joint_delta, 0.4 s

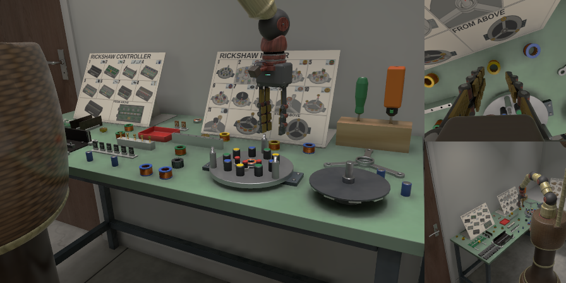R joints 72 60 25 52 -1 43 -19, 253 -700 72, -1 0 -100, -80 -60 1, 43. Torso joints 408. Base. Camera -678 -414 361, 94 -11 -32, -13 -99 -5

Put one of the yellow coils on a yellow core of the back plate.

R498526496480502491500500 B500500500
